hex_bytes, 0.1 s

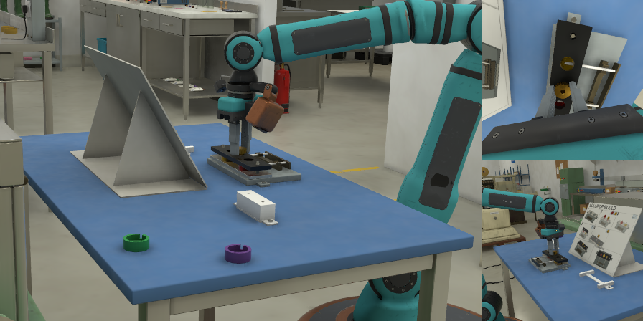R 10 418 1795, 0 100 0, 65 0 76, 27. Camera 476, 1 24 97, 100 -3 0

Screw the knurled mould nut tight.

8007FF8007F7804AAAD13
